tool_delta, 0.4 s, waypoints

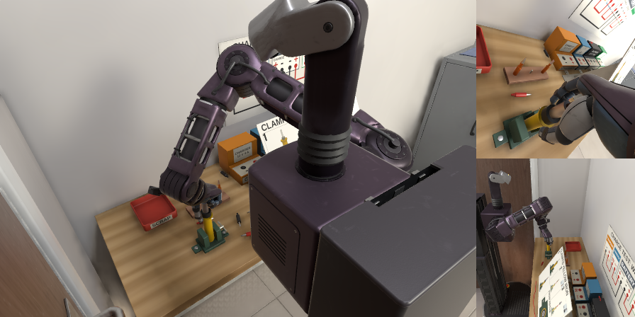R -119 573 576, 0 100 0, 36 0 93, 40, tips 12 13 104, 20 65 105, 5 66 105, -8 34 56, -17 33 50. Base. Camera 697, -3 58 82, 100 6 0

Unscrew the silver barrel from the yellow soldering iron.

R499501500500500500467t500513500i500486500m500486500r500500499l500500500 B500500500
